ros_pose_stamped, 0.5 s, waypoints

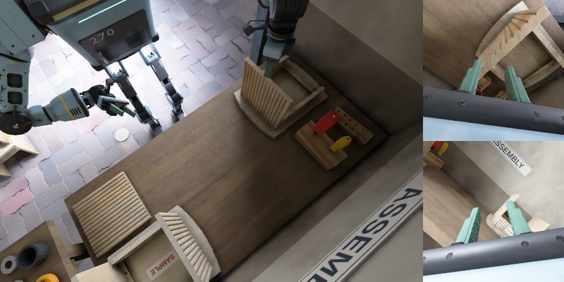R 340 -132 140, 91 35 24, 0 -58 82, 44. L 578 350 309, 7 -6 -100, -55 83 -9, 40. Base. Camera 872 -17 880, -31 13 -94, 54 84 -6
right_pose: {position: {x: 0.3399, y: -0.1323, z: 0.1401}, orientation: {x: 0.478, y: 0.388, z: 0.749, w: 0.246}}
right_gripper: {position: 0.0437}
left_pose: {position: {x: 0.5780, y: 0.3503, z: 0.3090}, orientation: {x: -0.288, y: 0.957, z: -0.037, w: 0.026}}
left_gripper: {position: 0.0397}
base: {forward: 0.0000, left: 0.0000, turn_left: 0.000}

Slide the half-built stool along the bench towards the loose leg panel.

right_pose: {position: {x: 0.3398, y: -0.1321, z: 0.1395}, orientation: {x: 0.478, y: 0.388, z: 0.749, w: 0.246}}
left_pose: {position: {x: 0.5759, y: 0.3635, z: 0.3065}, orientation: {x: -0.462, y: 0.884, z: -0.057, w: 0.036}}
base: {forward: 0.0001, left: 0.0000, turn_left: 0.000}
